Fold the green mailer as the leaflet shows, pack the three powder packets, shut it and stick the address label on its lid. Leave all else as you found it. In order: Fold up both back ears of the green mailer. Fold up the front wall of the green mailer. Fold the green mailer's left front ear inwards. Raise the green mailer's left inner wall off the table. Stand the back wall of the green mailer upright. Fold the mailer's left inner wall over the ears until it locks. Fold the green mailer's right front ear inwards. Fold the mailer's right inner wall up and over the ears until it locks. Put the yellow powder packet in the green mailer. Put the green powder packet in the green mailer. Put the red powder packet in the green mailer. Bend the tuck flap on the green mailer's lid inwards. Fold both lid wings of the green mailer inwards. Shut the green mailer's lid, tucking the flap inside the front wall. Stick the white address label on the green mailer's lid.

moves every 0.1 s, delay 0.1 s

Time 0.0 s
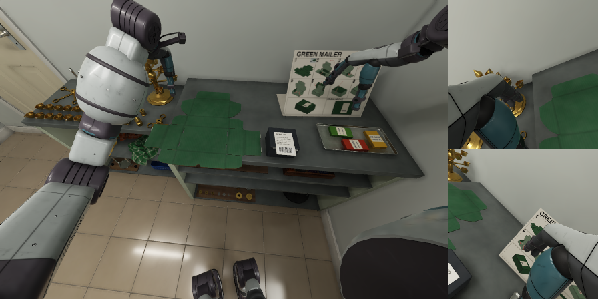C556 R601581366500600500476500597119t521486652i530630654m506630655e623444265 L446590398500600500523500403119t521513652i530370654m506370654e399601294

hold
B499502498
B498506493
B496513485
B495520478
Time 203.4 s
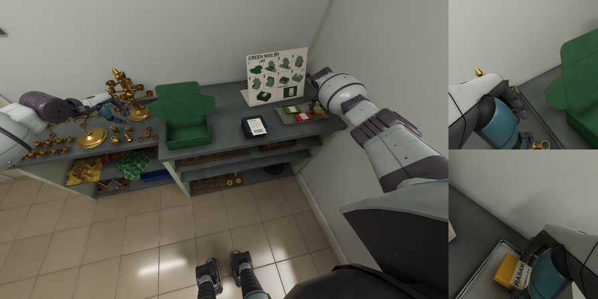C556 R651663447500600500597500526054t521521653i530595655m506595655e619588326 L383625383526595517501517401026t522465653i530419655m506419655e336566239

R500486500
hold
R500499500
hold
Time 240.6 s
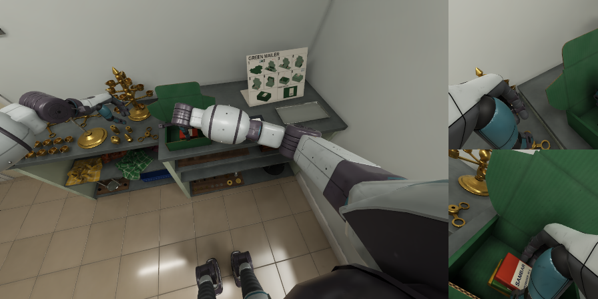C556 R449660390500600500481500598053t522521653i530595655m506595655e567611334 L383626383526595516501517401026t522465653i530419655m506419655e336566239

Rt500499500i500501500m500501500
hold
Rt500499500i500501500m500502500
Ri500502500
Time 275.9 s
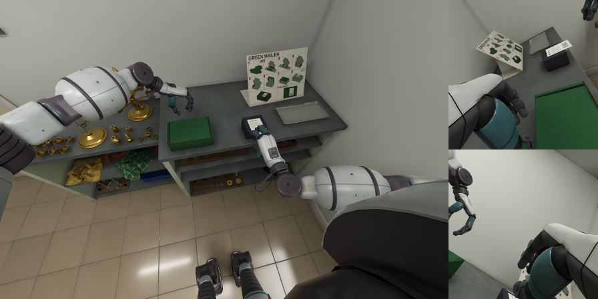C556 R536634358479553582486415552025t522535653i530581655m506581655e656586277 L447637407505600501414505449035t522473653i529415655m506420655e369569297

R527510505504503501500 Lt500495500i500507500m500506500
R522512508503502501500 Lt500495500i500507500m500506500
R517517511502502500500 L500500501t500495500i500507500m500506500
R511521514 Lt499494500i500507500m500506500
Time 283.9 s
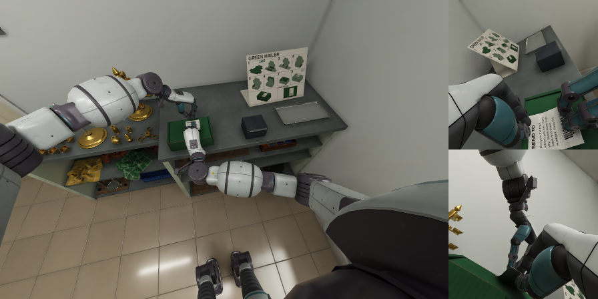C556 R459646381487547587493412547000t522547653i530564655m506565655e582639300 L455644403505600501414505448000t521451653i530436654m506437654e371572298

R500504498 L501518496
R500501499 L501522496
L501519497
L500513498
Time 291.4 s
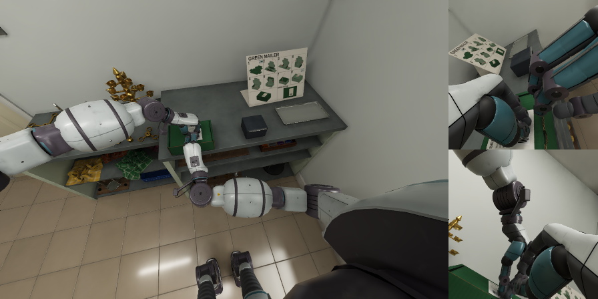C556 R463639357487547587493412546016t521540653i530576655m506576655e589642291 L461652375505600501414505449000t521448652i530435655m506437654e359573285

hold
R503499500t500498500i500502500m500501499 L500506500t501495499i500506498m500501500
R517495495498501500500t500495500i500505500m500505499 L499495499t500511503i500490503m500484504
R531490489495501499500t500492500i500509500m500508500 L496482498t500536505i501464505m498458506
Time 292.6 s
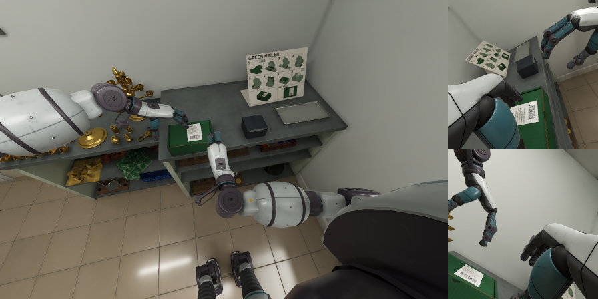C556 R489631345489558581493418557070t521513653i530603655m506603654e613633284 L438629363505600502413505450119t521514652i530370654m505370655e344561266

Rt500488500i500511500m500511500 L458491481e485489466
Rt500488500i500511500m500511500 L470492486e490492475
R501501501t500489500i500511500m500511500 L484496493
Rt500489499i500507500m500511500 L495499498
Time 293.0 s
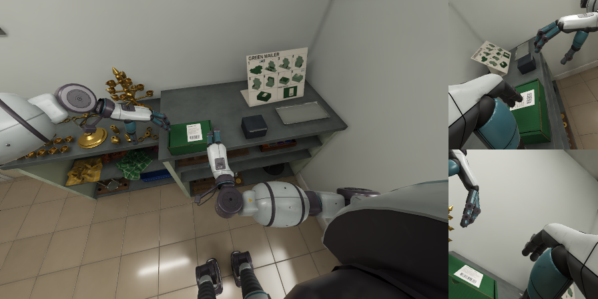C556 R489631345489557581493418557099t521498653i530618655m506617654e613633284 L422625355505600501413505450119t522514652i530370654m505370655e337557251

Rt501490499i500506500m500511500
Ri500506499
Ri500505499
hold
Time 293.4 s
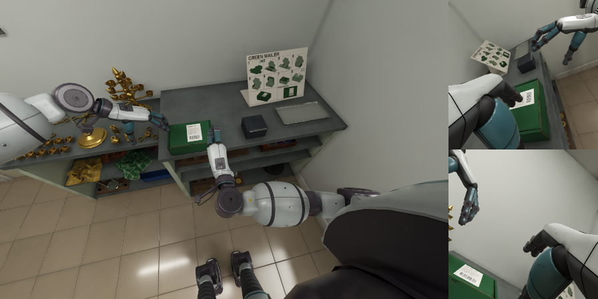C556 R489631345489557581493418557119t522487652i530628654m506629655e613633284 L421625355505600501413505450119t522514652i530370654m505370655e337557249

R500500499
R500499498
hold
R500500499
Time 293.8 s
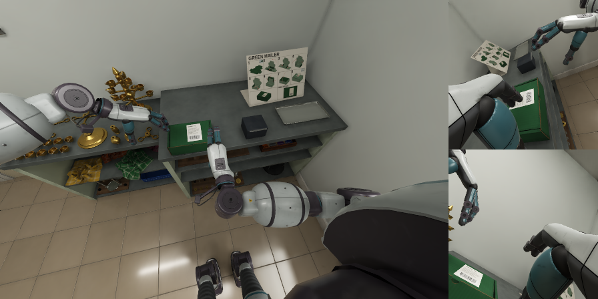C556 R489631345489557581493418557119t522487652i530629654m506630655e613633284 L421625355505600501413505450119t522514652i530370654m505370655e337557250

hold
hold
hold
hold
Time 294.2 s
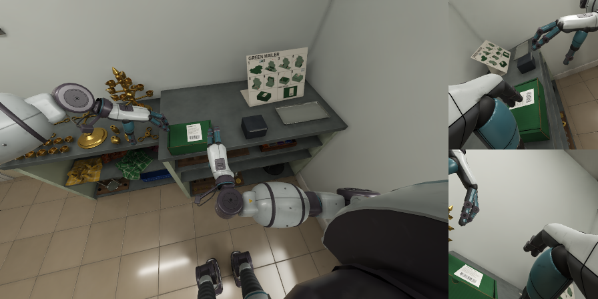C556 R489631345489557581493418557119t522487652i530629654m506630655e613633283 L421625355505600501413505450119t522514652i530370654m505370655e337557250

hold
hold
hold
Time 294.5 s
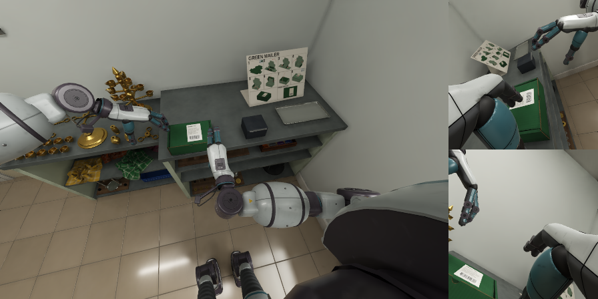C556 R489631345489557581493418557119t522487652i530629654m506630655e613633283 L421625355505600501413505450119t522514652i530370654m505370655e337557250

hold
hold
hold
hold
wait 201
done
